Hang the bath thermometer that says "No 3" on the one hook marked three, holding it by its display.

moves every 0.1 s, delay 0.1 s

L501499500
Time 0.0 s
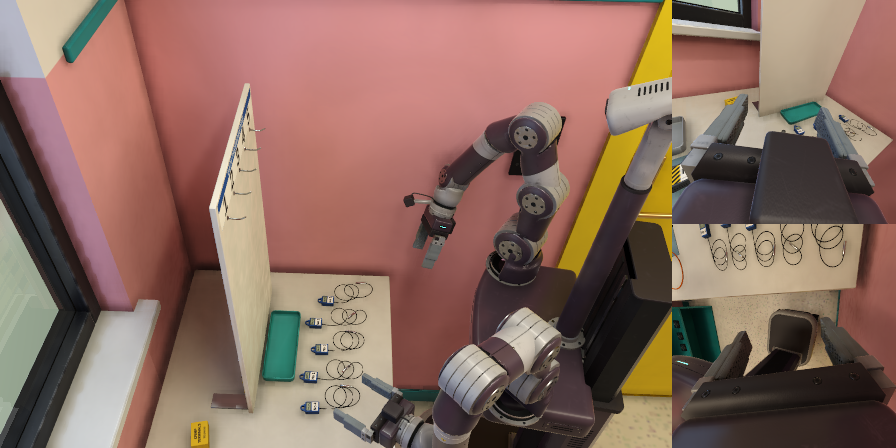C544 R553791517472590468489530595094e602683511 L504785412419506558558503581094e553713379

R494502495502501500500
R485506488506503500500
R473510485509505501500e490504495
R463514487511507502500e480507496 Le500500501
R456518492511509505500
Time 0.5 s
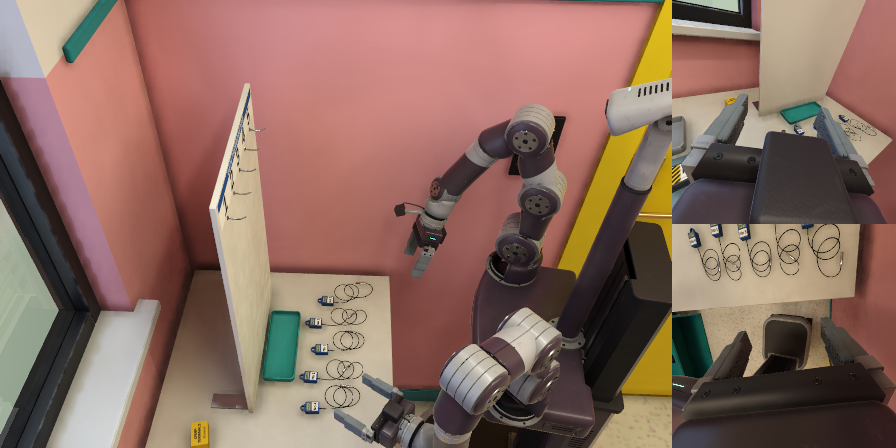C544 R544795512470593479494521598094e599683510 L505785411419506558558503581094e553713379

R452521499511511507461
R454523505511511508500
R458524507510510510500
R463524507508510512500
R469522507506509512500
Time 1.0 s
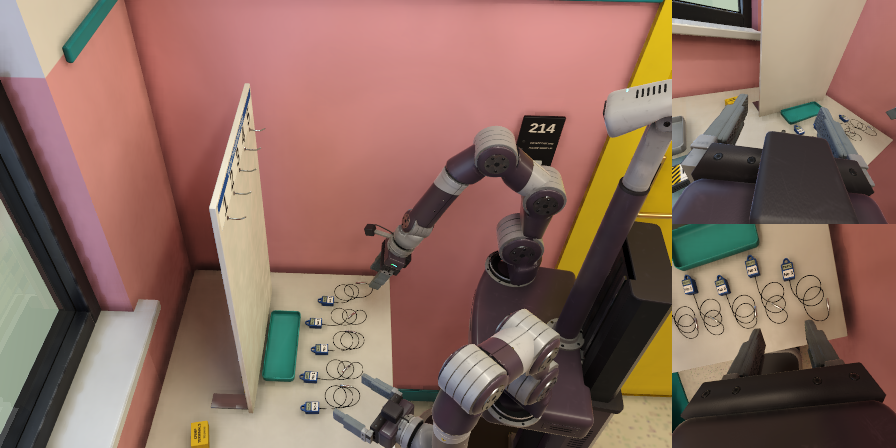C544 R520808512457590503512502599055e583696508 L504785411419507558558503581094e553713379

R472521507506508513500 L501499501
R473523507505507515500
R473526506504507517500
R478525505503506516500e485535497
R485521504502504514500e482526498 Le498500499
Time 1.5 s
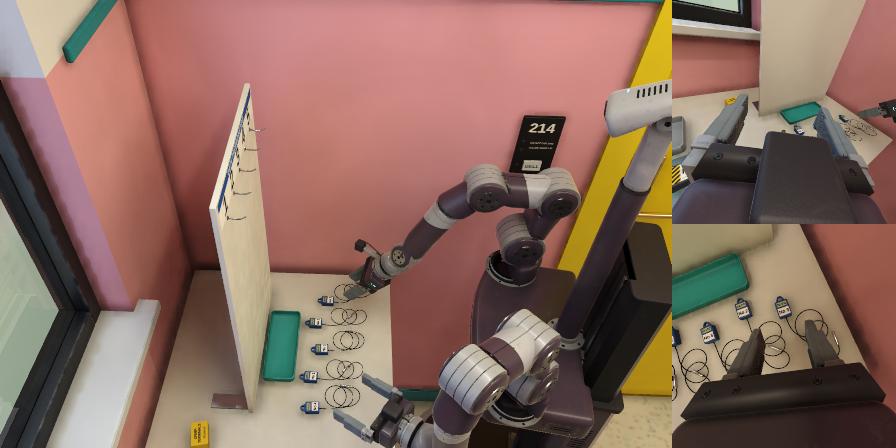C544 R506821515440578517525498597055e582720505 L504785412419507558558503581094e553713379

R492512501500502510500e489517499 Le497500499
R498504501
hold
hold
hold
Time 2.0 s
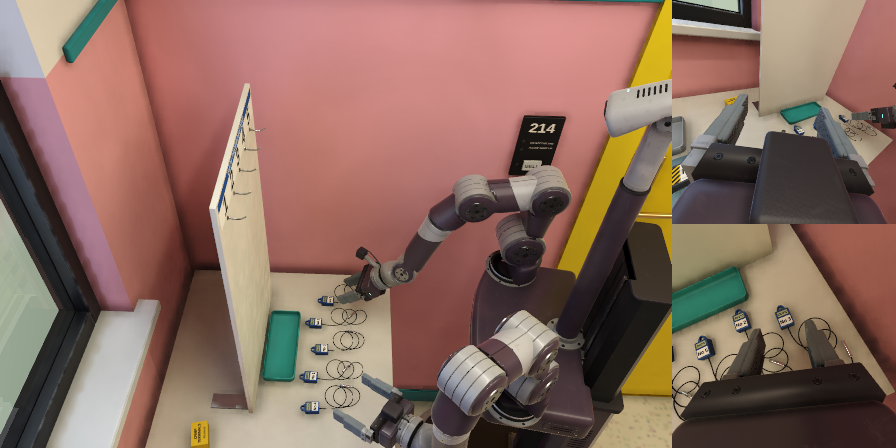C544 R502827516431569521529500596055e576727505 L504785412419506558558503581094e552713378

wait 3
R502499501
hold
R501499500
hold
R499500501
R495504502e490502501
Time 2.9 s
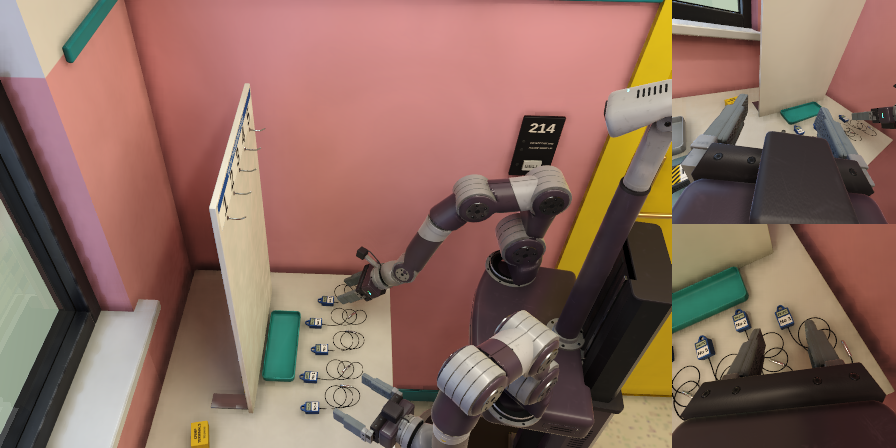C544 R502827516431569521529500596055e577727505 L504785412419506558558503581094e552713378

R490507503e483504501
R487510504e481507502
R485512504e480509502
R484513504
R485513505
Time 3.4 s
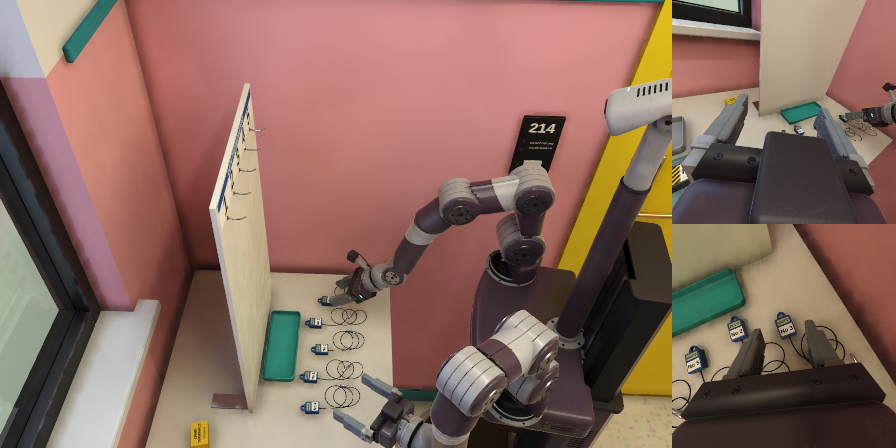C544 R495833518431570521530500596055e568730505 L504785412419506558558503581094e552713378

R488512504
R491511503
R493510503
R496509502
R498506501
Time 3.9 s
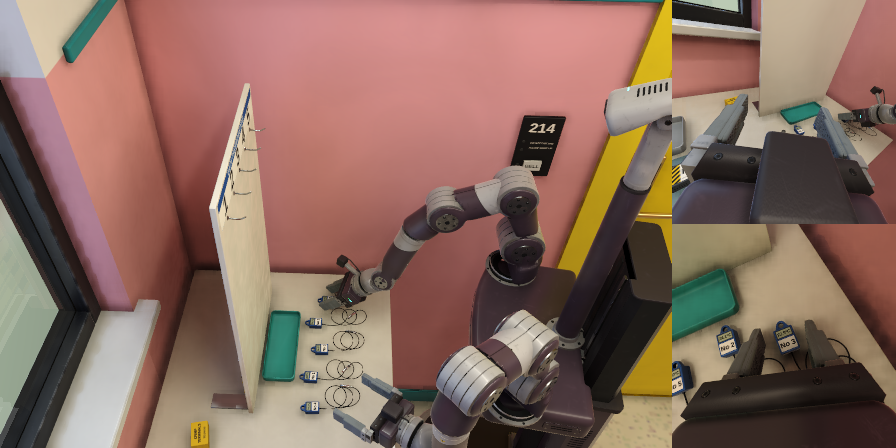C544 R489840520431569521530500596055e562738507 L504785412419506558558503581094e552713378

R498503501
R499501501e498502500 Le503500502
Re500502500 Le502500502
hold
R501498500500500500460
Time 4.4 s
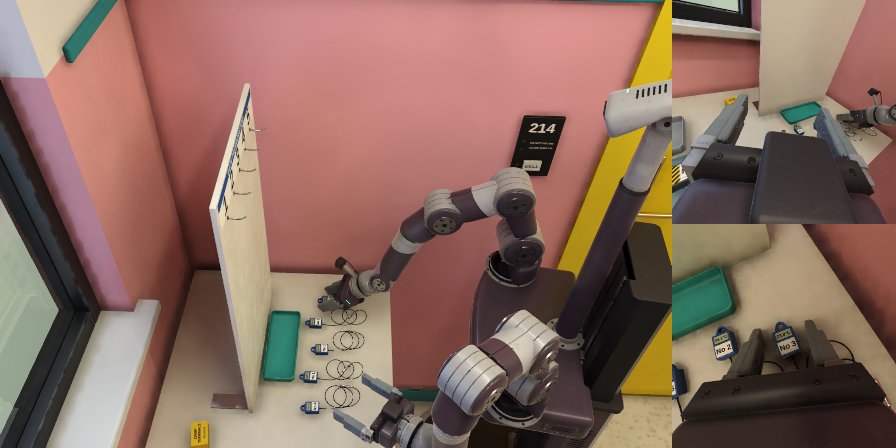C544 R488841520431569521529500596055e561740507 L504785412419507558558503581094e553713378

R502500500500500500460
R501500500500500500465
hold
R501498501
R501491501
R500481500501500501500
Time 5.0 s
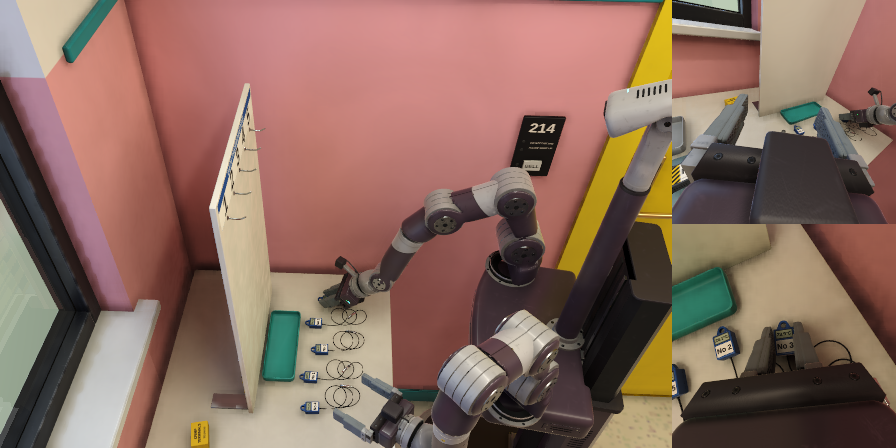C544 R488841520431570521529500596027e561740507 L504785412419506558558503581094e553713378

R500472500
R499465500502500502500
R497457501503501505500
R496455501504501506500
R497460501503501506500
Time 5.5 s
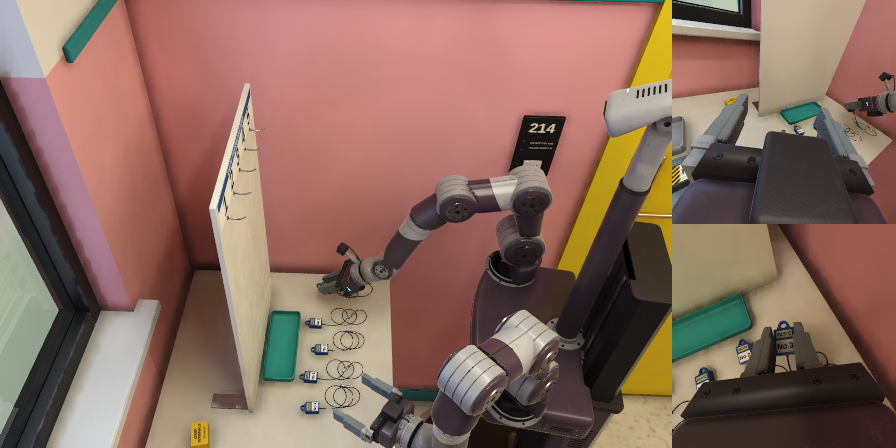C544 R487823520428565524530498595027e566729506 L504785412419506558558503581094e553713378

R497469501502501506500
R499483501
R500494501501500501500
hold
hold
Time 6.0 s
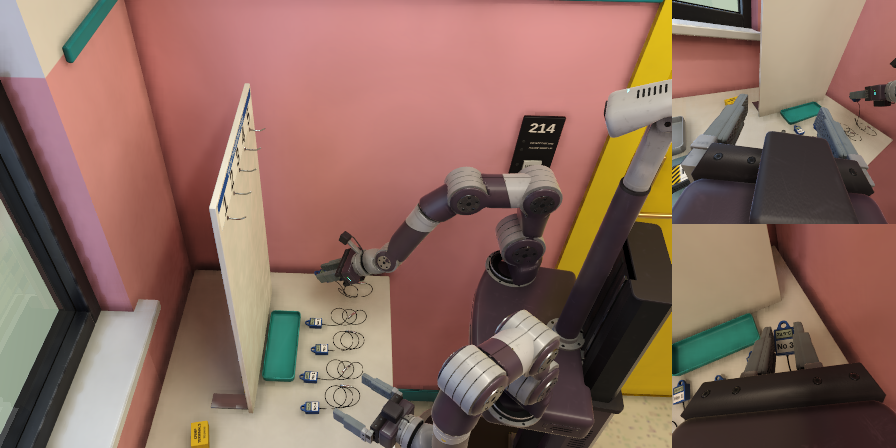C544 R486812520424560526531497595027e571722505 L504785412419506558558503581094e553713378

hold
hold
R500485501501500503500
R498470501502500507500
R498460501503501509500
R499453501504501510500e516481498
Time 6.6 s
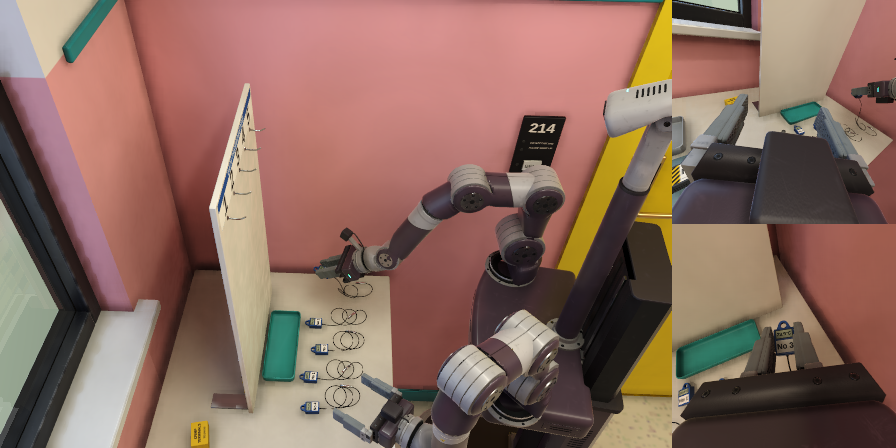C544 R485806520421556527531497595027e574719505 L504785412419506558558503581094e553713378

R499448501505501511500e513475498 Le502500502
R498444501505500513500
R499443501504500513500
R500443501504500513500
R500443501504500513500
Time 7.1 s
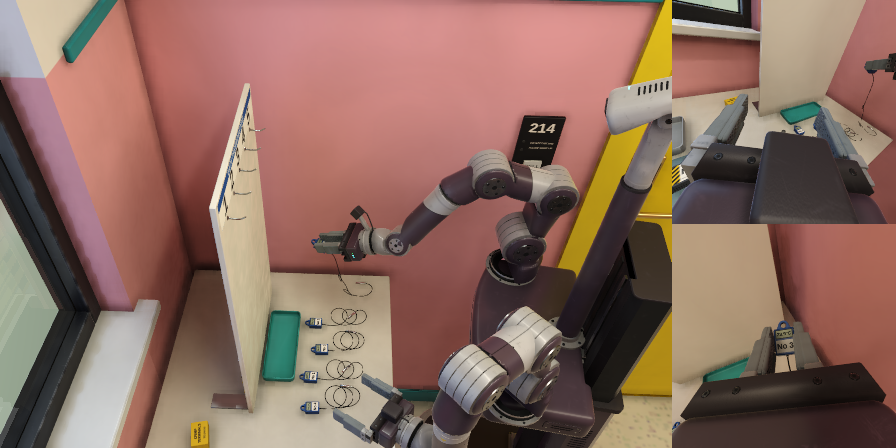C544 R485778520412536531532497595027e584708504 L504785412419506558558503581094e553713379

R499443501504500514500
R499443502504500514500
R499442502504500514500
R498442501504500514500
R496443500504499514500
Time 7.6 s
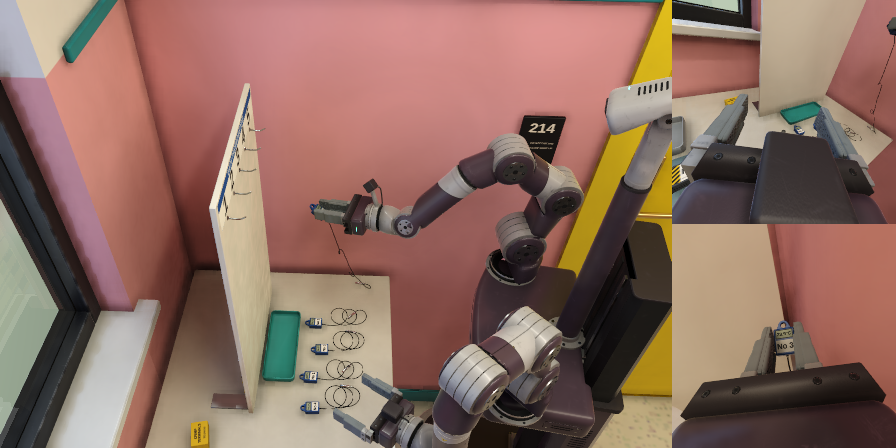C544 R484748520406511532532499595027e592697504 L504785412419506558558503581094e553713379

R494444497504498514500
R492445492503497514500
R489448484503495513500
R487453475504494513500
R486460466504492513500
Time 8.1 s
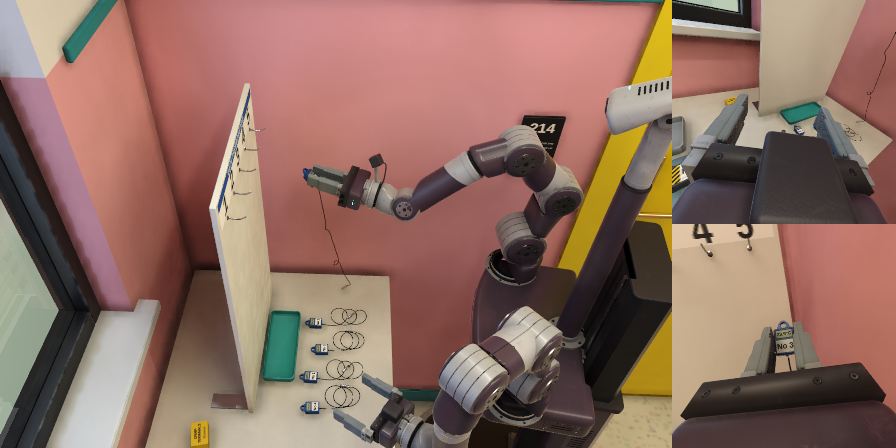C544 R480718516405486528528501596027e595692504 L504785412419506558558503581094e553713379

R485466459503491513500
R485472456503490513500
R486476455503490512500
R489481459502491510500
R492485464502492509500
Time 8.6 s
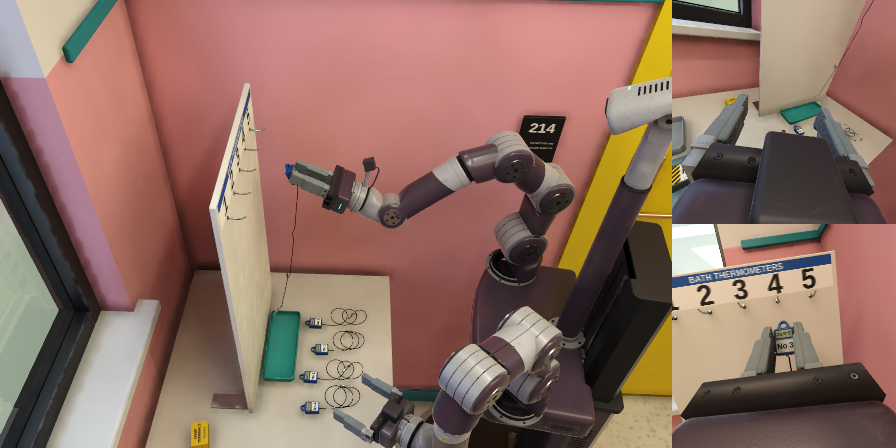C544 R472701495408463512513500599027e587694500 L504785412419506558558503581094e553713379

R495489472502493507500
R497492480501494505500
R499496489
hold
hold
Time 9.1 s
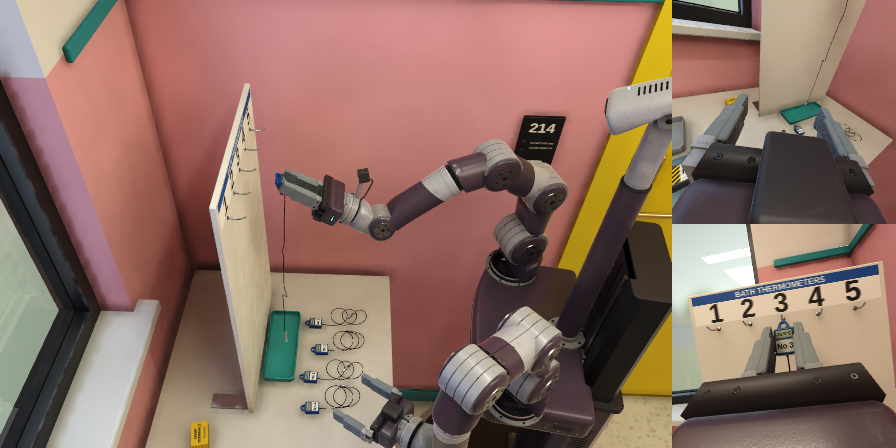C544 R469696481412453502503499600027e582697497 L504785411419506558558503581094e553713379

hold
hold
hold
hold
R502499502
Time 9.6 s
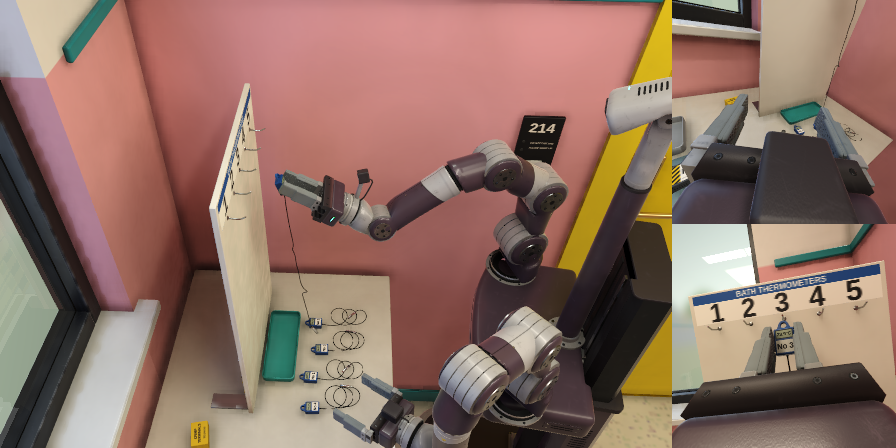C544 R469696481412453502503499600027e582697497 L504785412419506558558503581094e553713379

hold
hold
Re492487498
hold
hold
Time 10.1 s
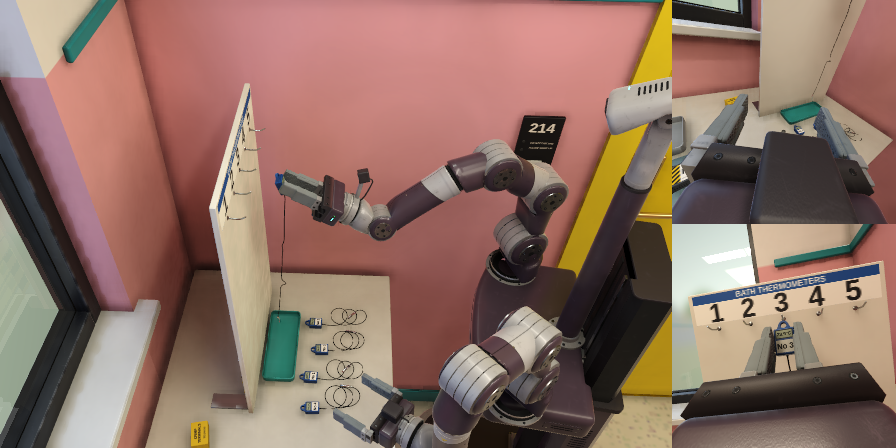C544 R469696481412453502503499600027e582697497 L504785412419506558558503581094e553713379

hold
hold
hold
hold
hold
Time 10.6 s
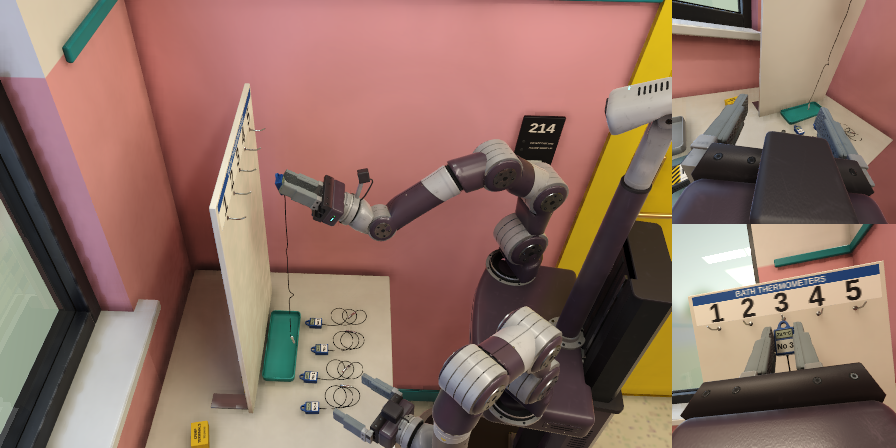C544 R469696481412453502503499600027e582697497 L504785412419506558558503581094e553713379

hold
hold
hold
hold
hold
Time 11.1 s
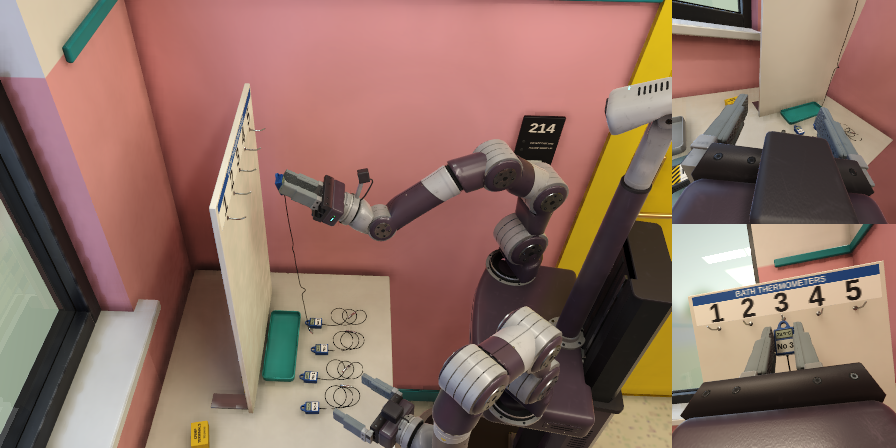C544 R469696481412453502503499600027e582697497 L504785412419506558558503581094e553713379

hold
hold
hold
hold
hold
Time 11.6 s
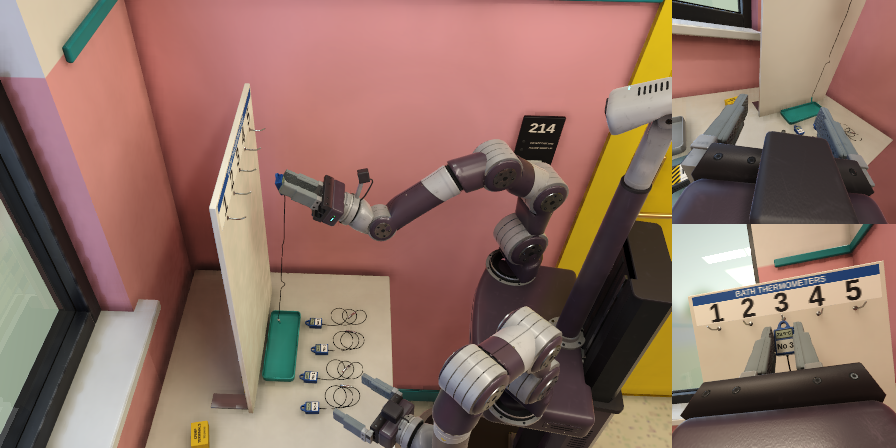C544 R469696481412453502503499600027e582697497 L504785412419506558558503581094e553713379

hold
hold
hold
hold
hold
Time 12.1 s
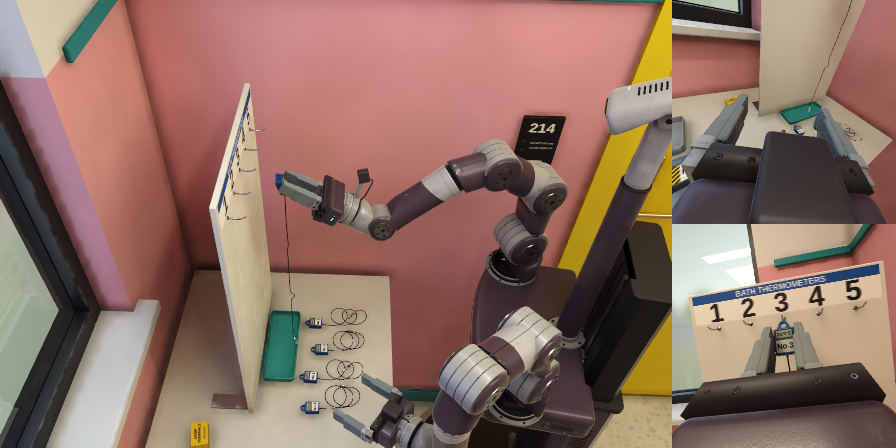C544 R469696481412453502503499600027e582697497 L504785412419506558558503581094e553713379

hold
hold
hold
hold
hold
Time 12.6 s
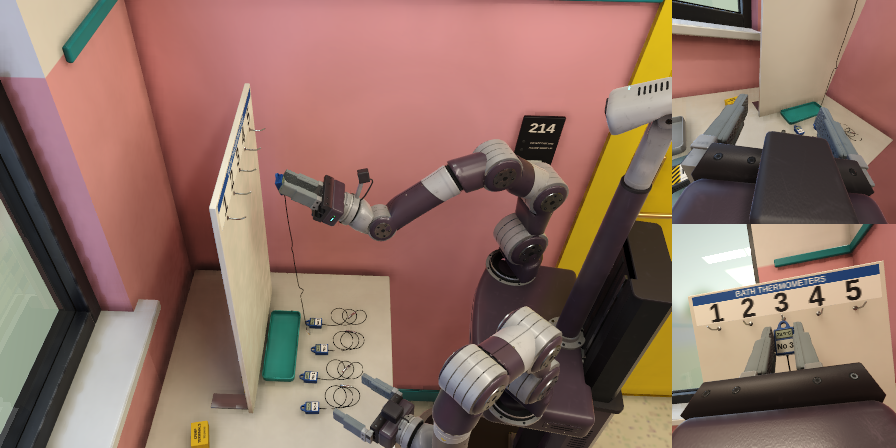C544 R469696481412453502503499600027e582697497 L504785412419506558558503581094e553713379

hold
hold
hold
hold
hold
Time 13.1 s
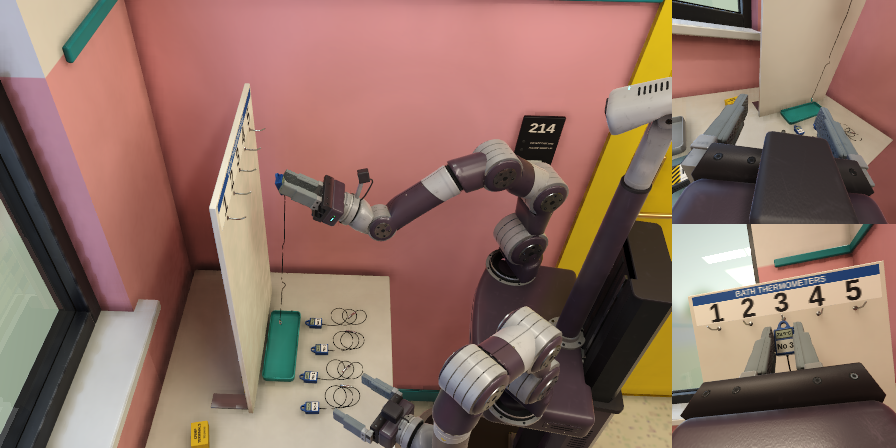C544 R469696481412453502503499600027e582697497 L504785412419506558558503581094e553713379

hold
hold
hold
hold
hold
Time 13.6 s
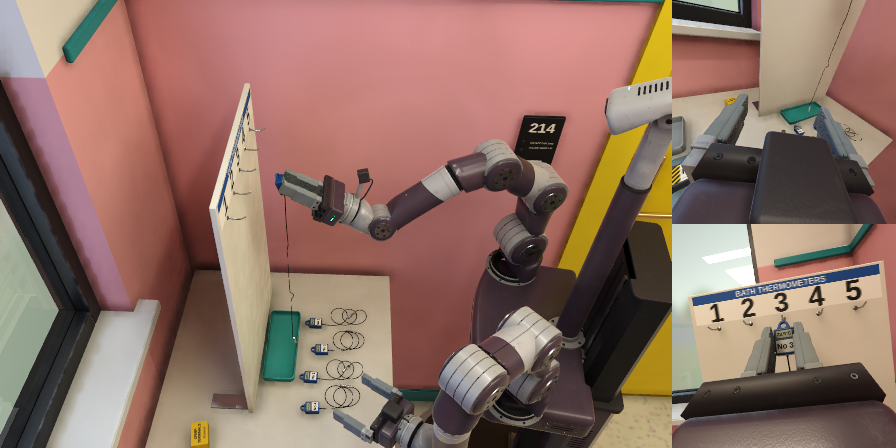C544 R469696481412453502503499600027e582697497 L504785412419506558558503581094e553713379

hold
hold
hold
hold
hold
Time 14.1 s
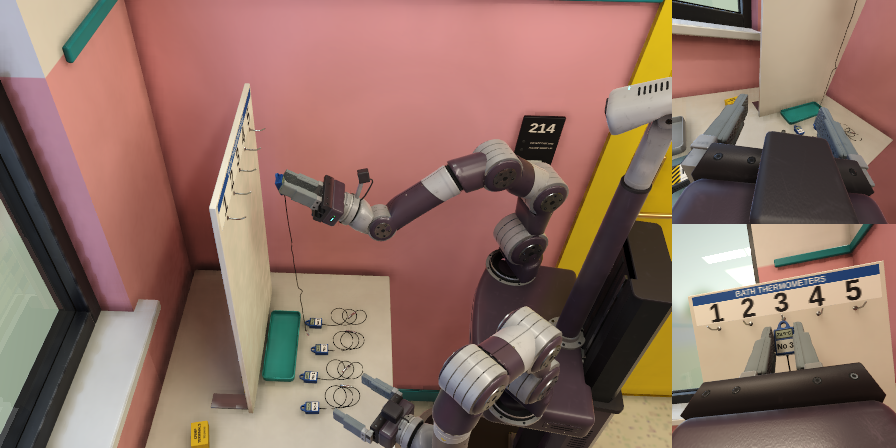C544 R469696481412453502503499600027e582697497 L504785412419506558558503581094e553713379

hold
hold
hold
hold
hold
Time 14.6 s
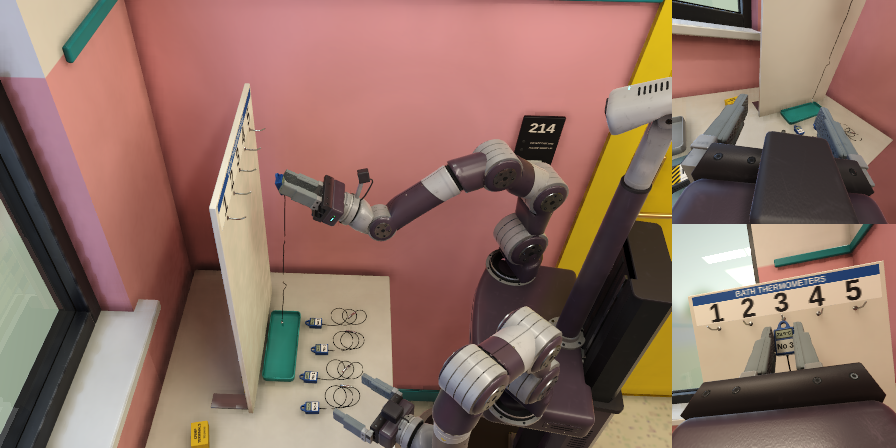C544 R469696481412453502503499600027e582697497 L504785412419506558558503581094e553713379

hold
hold
hold
hold
hold
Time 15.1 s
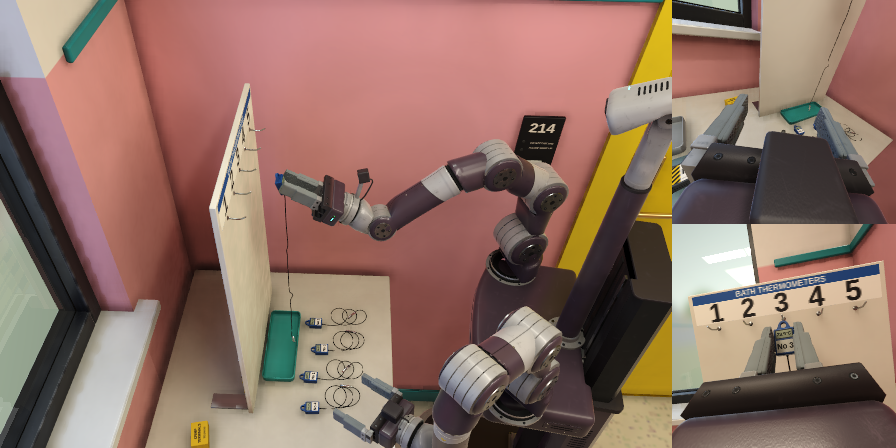C544 R469696481412453502503499600027e582697497 L504785412419506558558503581094e553713379

hold
hold
hold
hold
hold
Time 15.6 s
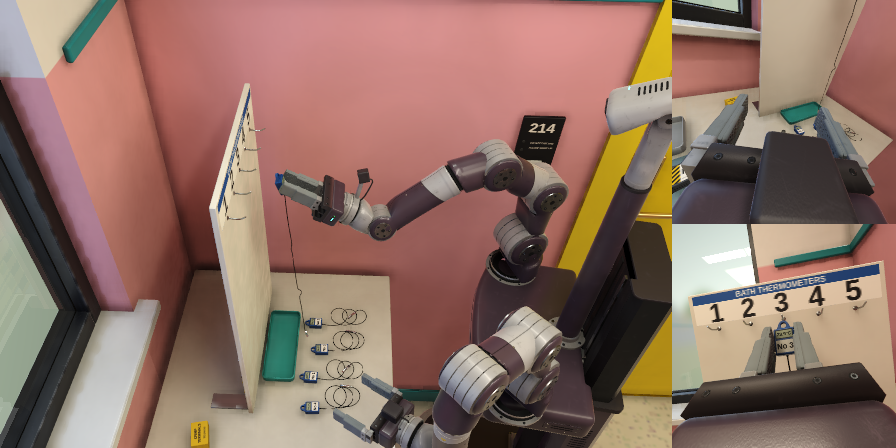C544 R469696481412453502503499600027e582697497 L504785412419506558558503581094e553713379

hold
hold
hold
hold
hold
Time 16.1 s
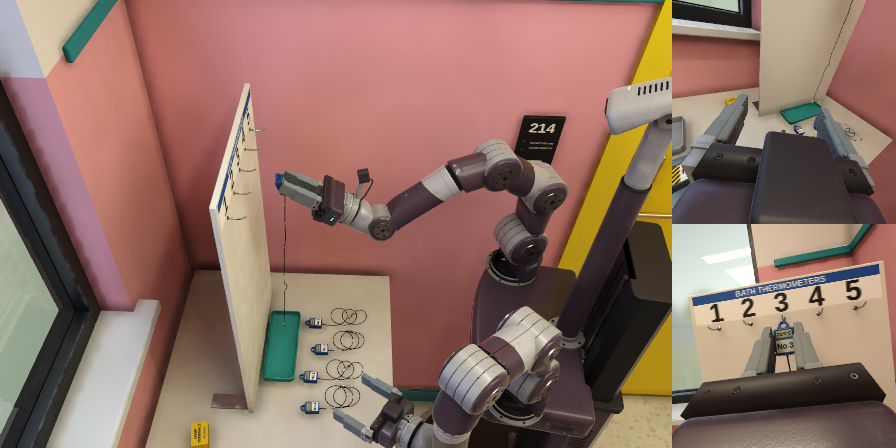C544 R469696481412453502503499600027e582697497 L504785412419506558558503581094e553713379

hold
hold
hold
hold
hold
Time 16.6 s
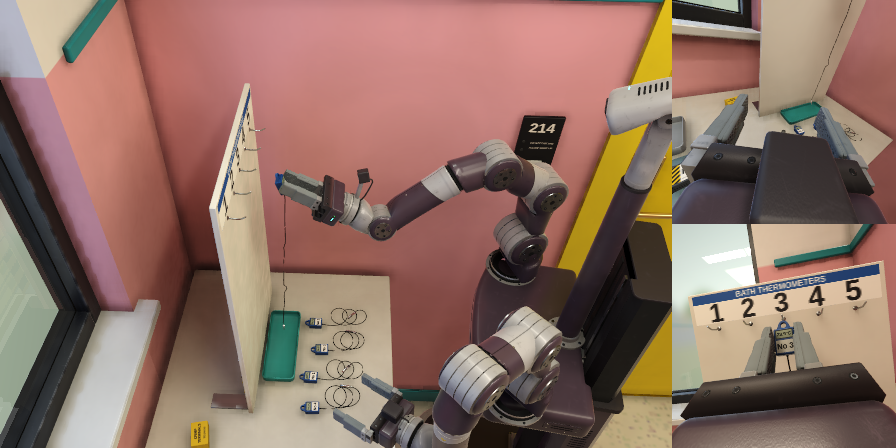C544 R469696481412453502503499600027e582697497 L504785412419506558558503581094e553713379

hold
hold
hold
hold
hold
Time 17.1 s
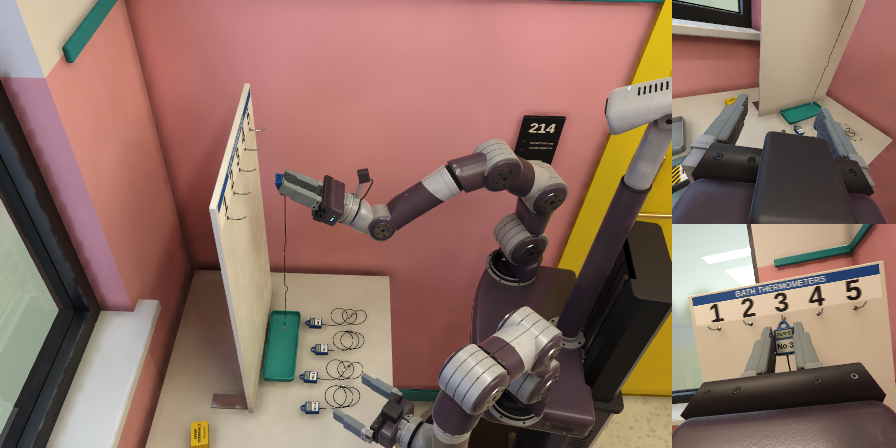C544 R469696481412453502503499600027e582697497 L504785412419506558558503581094e553713379

hold
hold
hold
hold
hold
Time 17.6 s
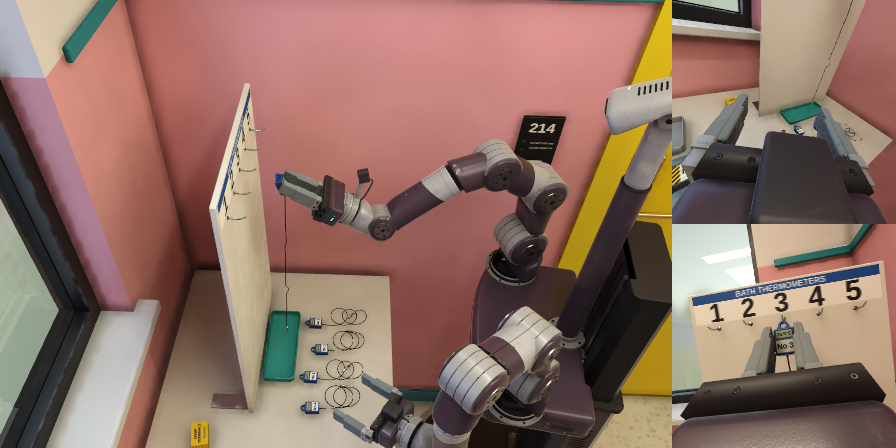C544 R469696481412453502503499600027e582697497 L504785412419506558558503581094e553713379

hold
hold
hold
hold
hold
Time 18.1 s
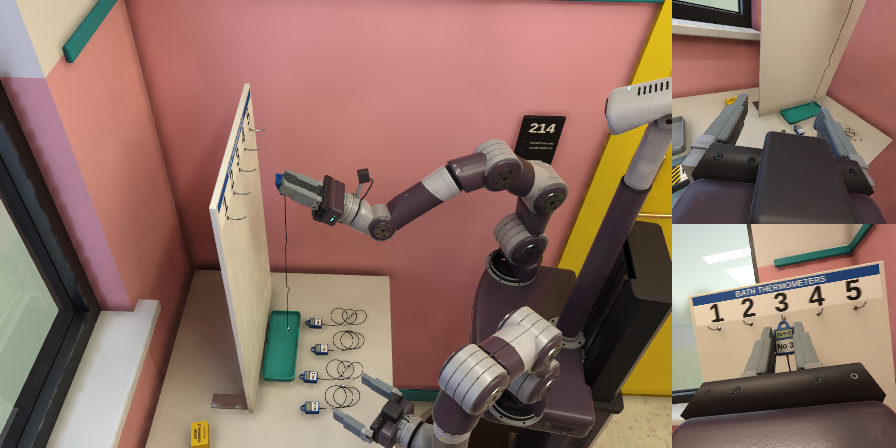C544 R469696481412453502503499600027e582697497 L504785412419506558558503581094e553713379

hold
hold
hold
hold
hold
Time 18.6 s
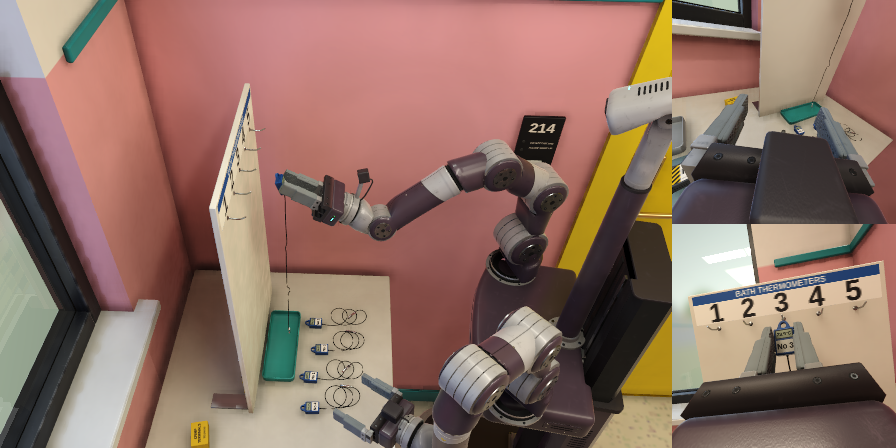C544 R469696481412453502503499600027e582697497 L504785412419506558558503581094e553713379

hold
hold
hold
R498496500500500501500
R494492500
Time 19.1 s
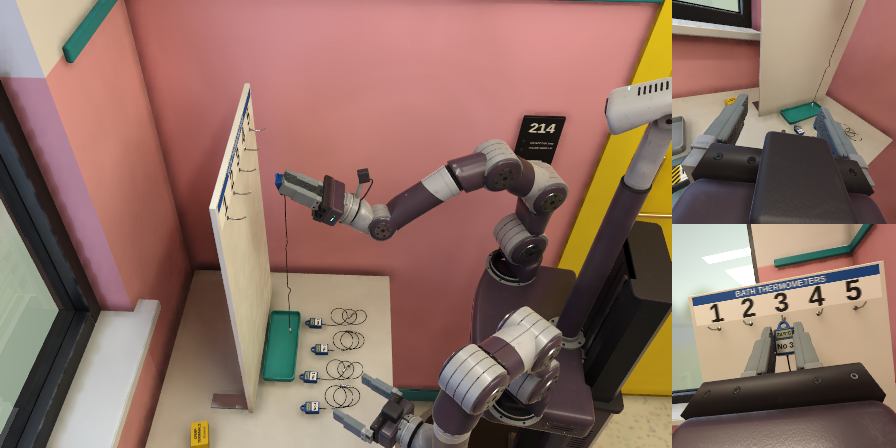C544 R468696481412453502503499600027e582697497 L504785412419506558558503581094e553713379

R491489500500499501500
R491487500
R491490500
R492492500
R494496501
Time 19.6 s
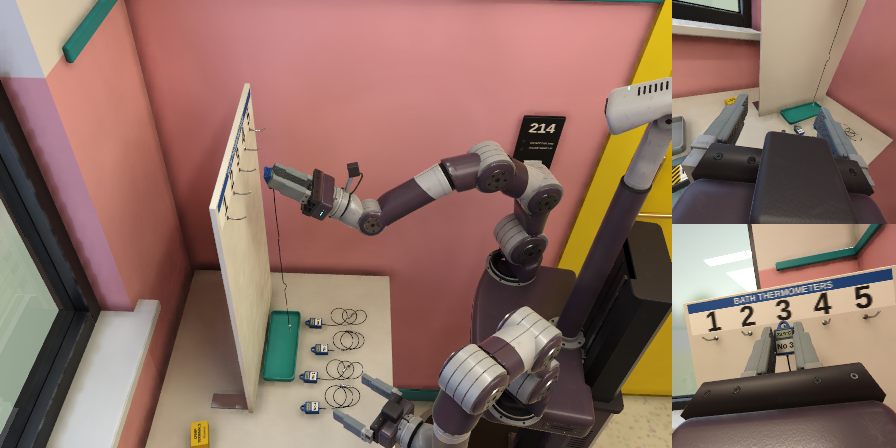C544 R463691480412452501502499600027e578697497 L504785412419506558558503581094e553713379

R496499501
hold
hold
hold
hold
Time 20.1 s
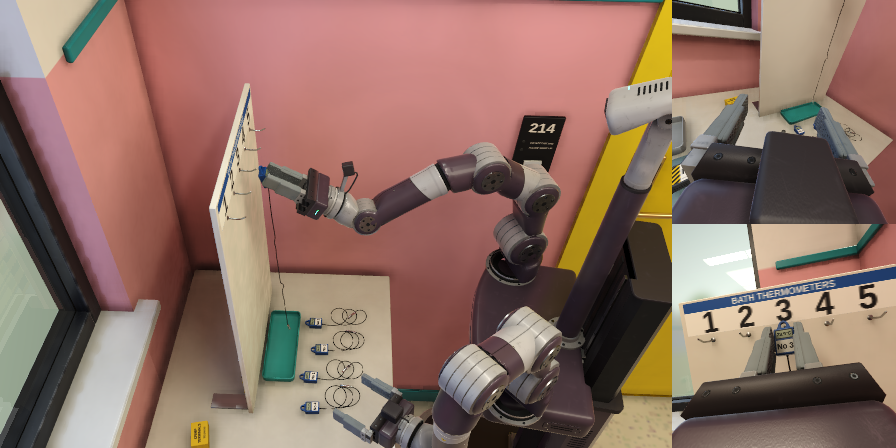C544 R461690480412452501502499600027e576698496 L504785412419506558558503581094e553713379

hold
R502498501
hold
hold
hold
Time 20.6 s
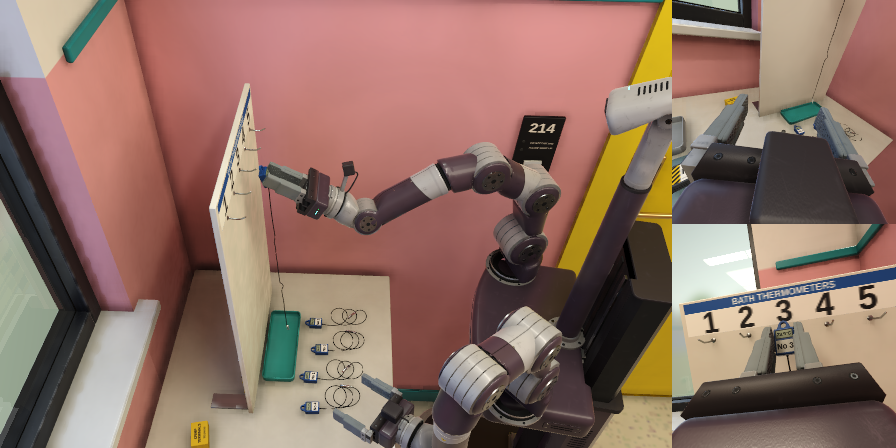C544 R461690480412452501502499600027e576698496 L504785412419506558558503581094e553713379

hold
hold
hold
R500499501
R499500502
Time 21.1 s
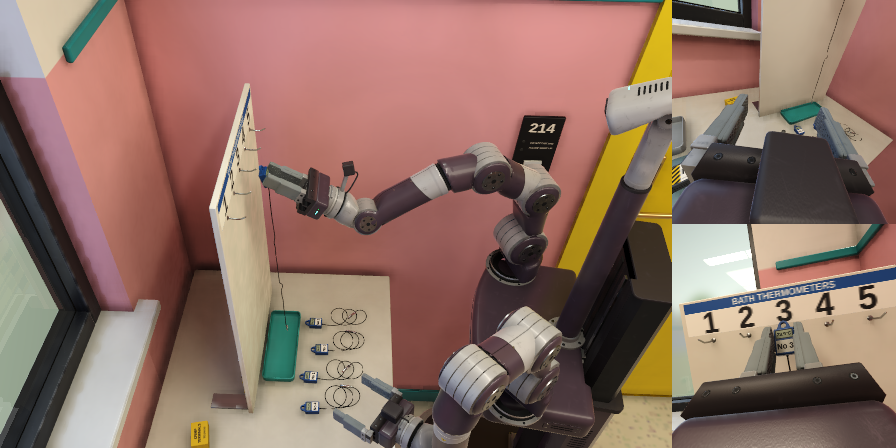C544 R461690480412452501502499600027e576698496 L504785412419506558558503581094e553713379

R498501502
R497501502
R496501501500500501500
R496502501500500502500
R496502501500500504500
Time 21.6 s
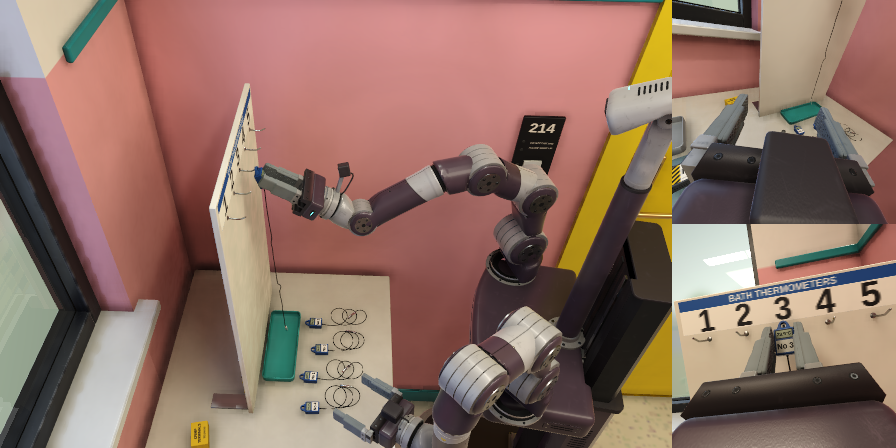C544 R458691481413451501502499600027e574699496 L504785412419506558558503581094e553713379

R496501501499500507500
R496501501499500508500
R496501502500500507500
R498501502500500505500
R500501501500499504500
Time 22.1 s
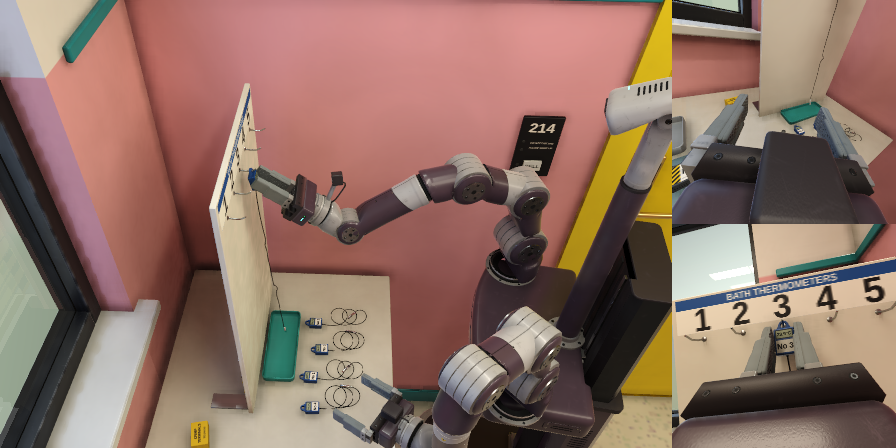C544 R455692481418442502502500600027e567704495 L504785411419506558558503581094e553713379

hold
hold
hold
hold
hold
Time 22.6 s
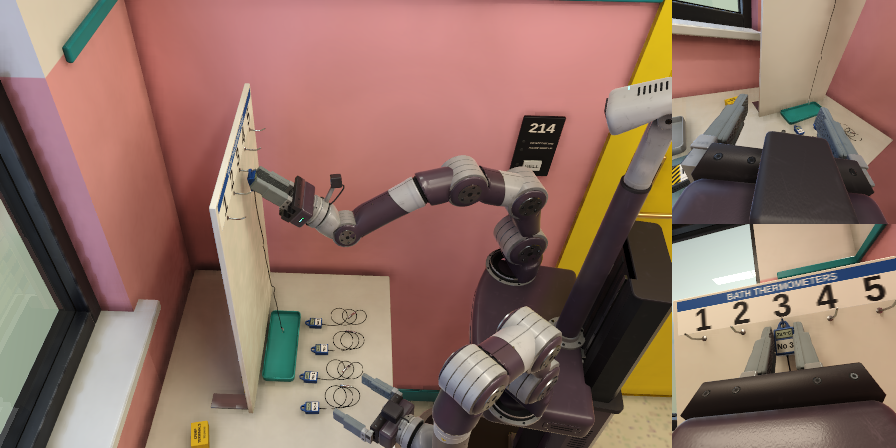C544 R455693481420440501501500600027e565706495 L504785412419506558558503581094e553713379

hold
hold
hold
hold
hold
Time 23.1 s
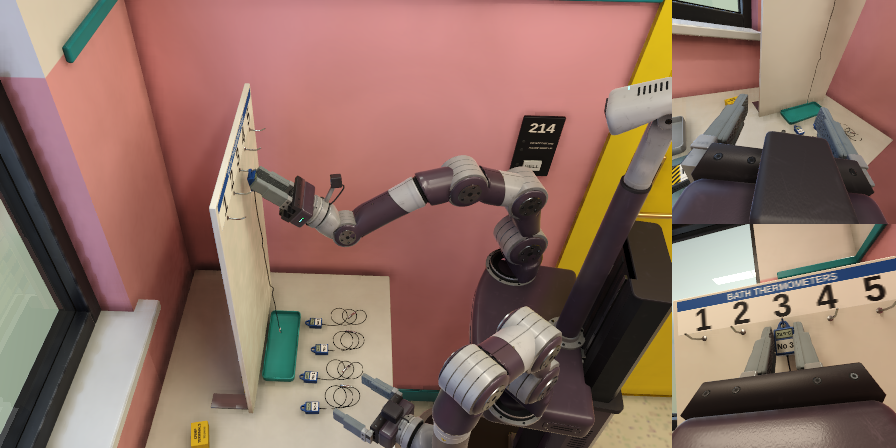C544 R455693481420440501501500600027e565706495 L504785412419506558558503581094e553713379

hold
hold
hold
hold
hold
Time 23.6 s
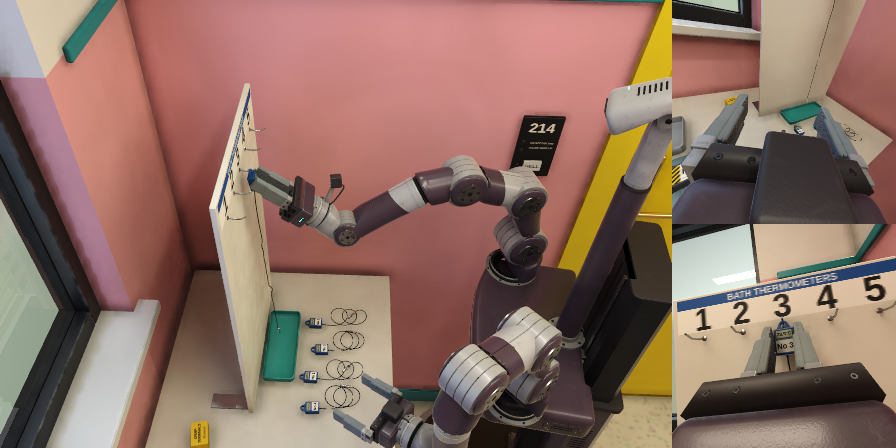C544 R455693481420440501501500600027e565706495 L504785412419506558558503581094e553713379

hold
hold
hold
hold
hold
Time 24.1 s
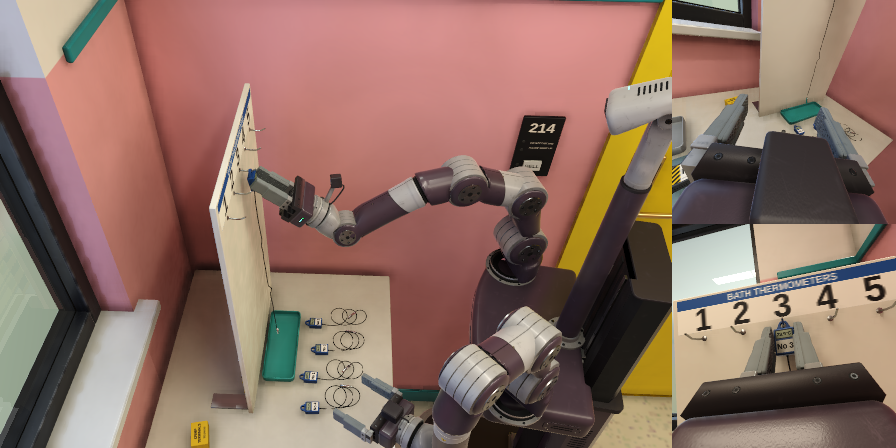C544 R455693481420440501501500600027e565706495 L504785412419506558558503581094e553713379

hold
hold
hold
hold
hold
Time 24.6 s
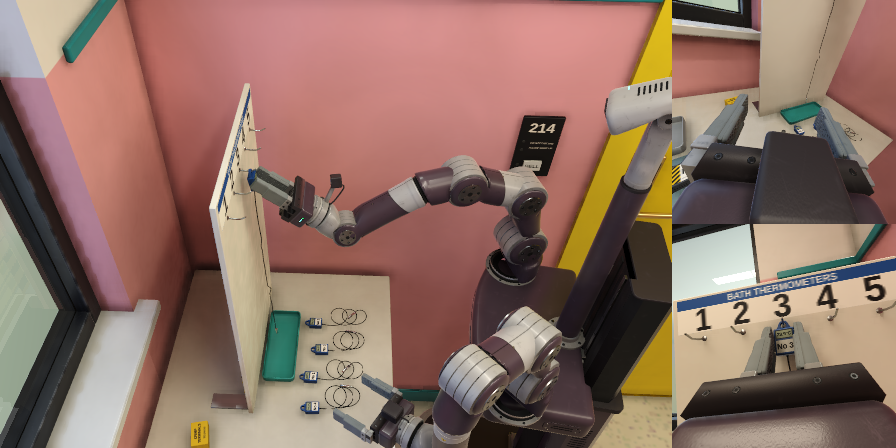C544 R455693481420440501501500600027e565706495 L504785412419506558558503581094e553713379

hold
hold
hold
hold
R501499501500500500525
hold
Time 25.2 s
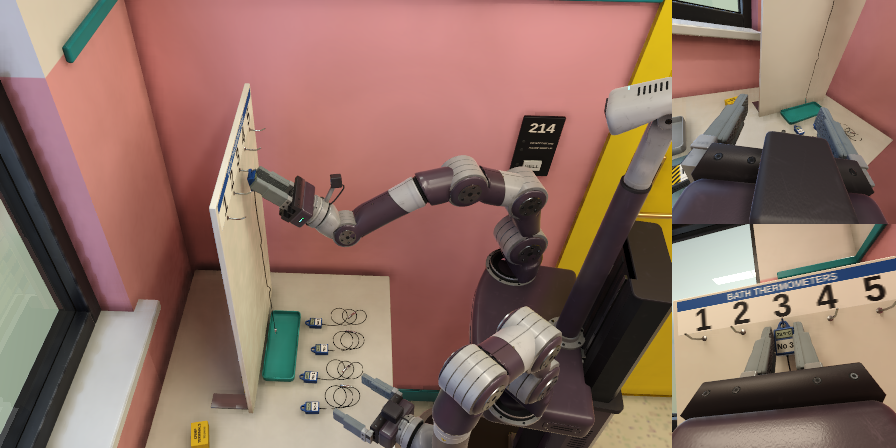C544 R455693481420440501501500600027e565706495 L504785412419506558558503581094e553713379

hold
hold
R504499501
R508500501
R514502501
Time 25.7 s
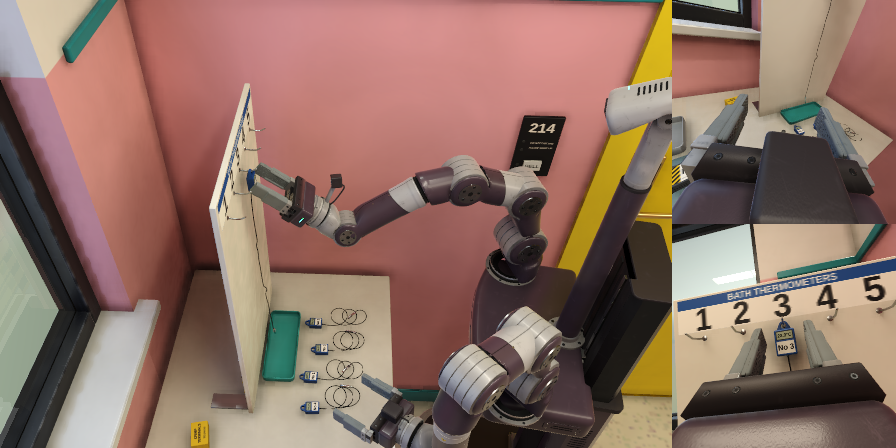C544 R455693481420440501501500600052e565706495 L504785412419506558558503581094e553713379

R520504500
R524505500
R528509500
R531511500
R532512500
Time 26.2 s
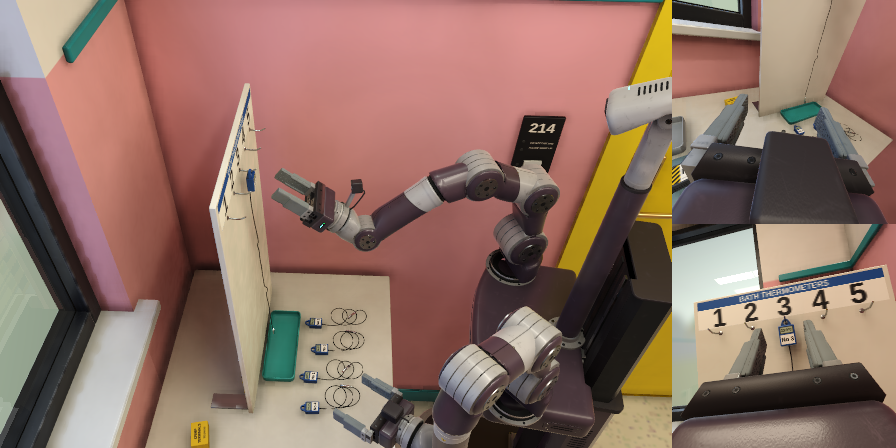C544 R467697480420440501501500600052e573702496 L504785411419506558558503581094e553713379

R529512501
R524510501
R519507500
R510503500
R503500501
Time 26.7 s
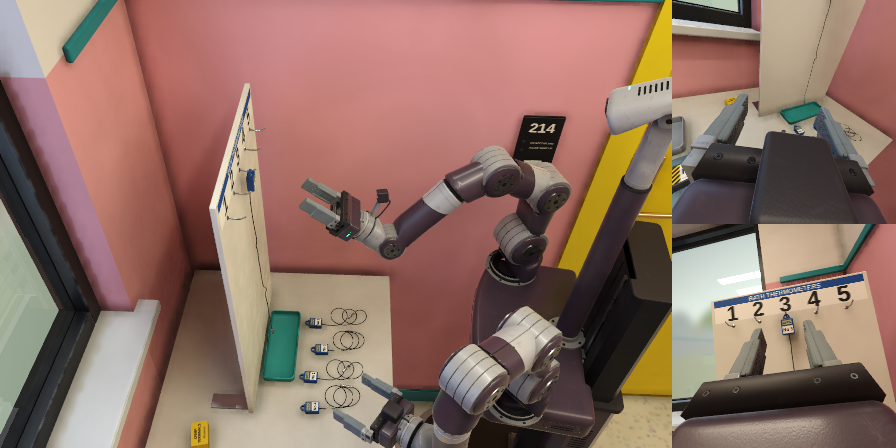C544 R480703480420440501501500600052e582700496 L504785412419506558558503581094e553713379

hold
hold
hold
hold
hold
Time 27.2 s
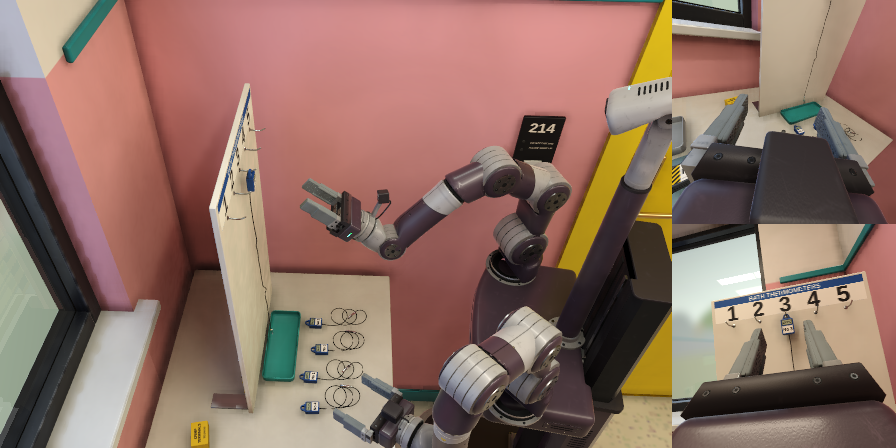C544 R480703480420440501501500600052e582700496 L504785412419506558558503581094e553713379

hold
hold
hold
hold
hold
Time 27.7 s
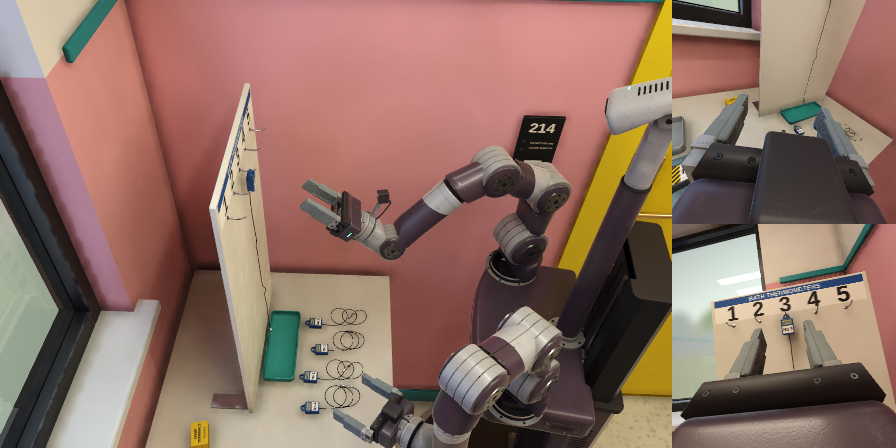C544 R480703480420440501501500600052e582700496 L504785412419506558558503581094e553713379

hold
hold
hold
hold
hold
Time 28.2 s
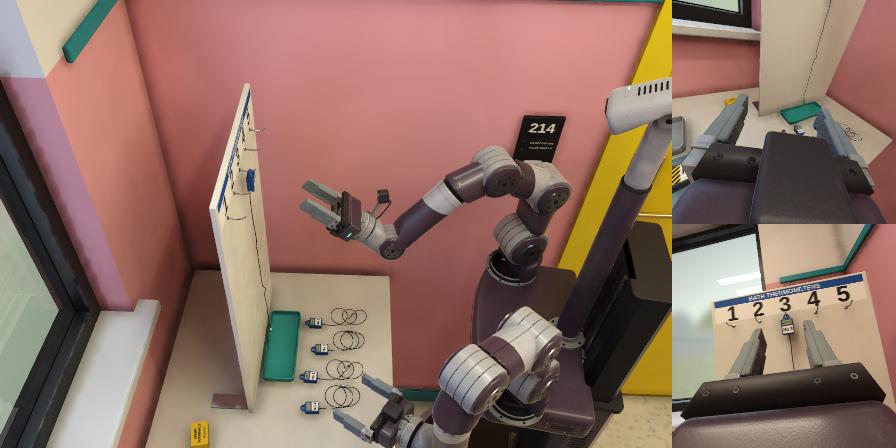C544 R480703480420440501501500600052e582700496 L504785412419506558558503581094e553713379

done
